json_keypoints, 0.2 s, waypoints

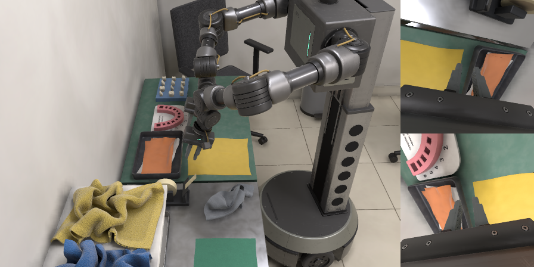R 568 0 94, 32 -5 -94, -93 14 -33, 21. L 596 190 95, 33 -6 -94, 93 -14 33, 21. Base. Camera 673 1298 1096, -8 -77 -63, -99 14 -5
{"right": {"points": [528.8, 6.2, 207.6, 587.1, -3.3, 101.1, 548.5, 2.5, 87.5]}, "left": {"points": [556.7, 196.8, 208.1, 615.3, 186.8, 101.9, 576.7, 192.7, 88.1]}, "base": [0.0, 0.0, 0.000]}

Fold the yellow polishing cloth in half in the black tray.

{"right": {"points": [516.7, 8.2, 208.4, 566.5, 0.0, 97.6, 527.0, 6.0, 87.1]}, "left": {"points": [544.5, 198.8, 209.0, 594.7, 190.2, 98.4, 555.2, 196.2, 87.7]}}
